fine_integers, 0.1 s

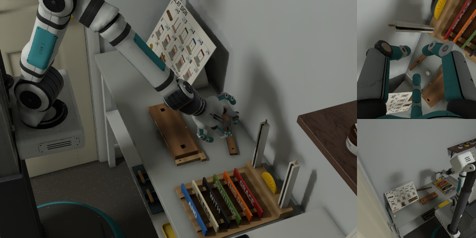R 595 -199 277, 70 9 -71, -65 52 -56, 78, tips 0 -30 146, 29 -10 146, 42 58 147, -23 32 147, -68 -22 147. Base. Camera 55 -1212 1360, 26 68 -69, 95 -32 4
59547,-19936,27702,-12160,20666,-3799,7797,0,-3011,14640,2893,-969,14639,4213,5827,14689,-2262,3169,14658,-6848,-2218,14679,0,0,0

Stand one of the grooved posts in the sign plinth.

61144,-19811,28412,-10379,21569,-3401,7805,0,-3020,14640,2900,-980,14634,4189,5780,14611,-2341,3191,14720,-6899,-2203,14690,2,7,0
